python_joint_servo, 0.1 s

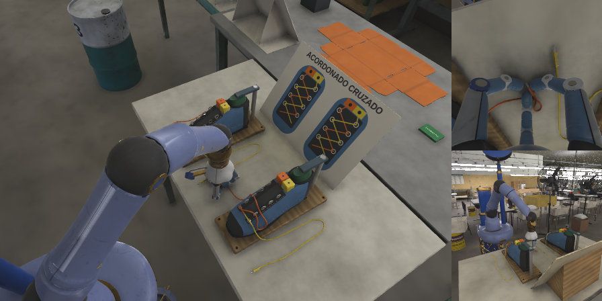R joints -5 39 20 98 -18 46 -14, 517 167 1, 0 0 -100, 67 74 0, 15, tips 0 -15 132, 13 7 132, -13 8 132. Torso joints 454. Base. Camera 279 -277 856, 31 53 -79, 86 -50 0
arm.servo_j([-0.092, 0.687, 0.354, 1.710, -0.317, 0.803, -0.245])
arm.gripper.move(0.015)
arm.move_thumb(0.000, -0.015, 0.132)
arm.move_index(0.013, 0.007, 0.132)
arm.move_middle(-0.013, 0.008, 0.132)
torso.move(0.454)
base.move(0.000, 0.000, 0.000)

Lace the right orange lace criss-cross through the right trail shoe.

arm.servo_j([-0.094, 0.693, 0.351, 1.710, -0.319, 0.796, -0.243])
arm.move_thumb(0.000, -0.016, 0.132)
arm.move_index(0.014, 0.007, 0.132)
arm.move_middle(-0.014, 0.008, 0.132)
base.move(0.000, 0.000, -0.001)
